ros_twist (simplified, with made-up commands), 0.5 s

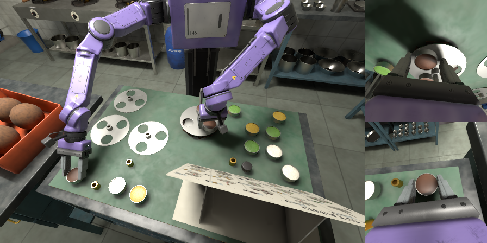R 748 -501 45, 70 -12 -71, -17 -98 0, 54. L 543 -3 54, -20 -2 -98, 8 -100 0, 72. Camera 979 -84 613, -63 -4 -78, -1 100 -5

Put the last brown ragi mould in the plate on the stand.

right_twist: {linear: {x: -0.068, y: 0.141, z: 0.057}, angular: {x: -0.01, y: 0.00, z: 0.52}}
right_gripper: {position: 0.044}
left_twist: {linear: {x: 0.084, y: 0.024, z: 0.048}, angular: {x: 0.05, y: -0.40, z: 0.28}}
left_gripper: {position: 0.072}
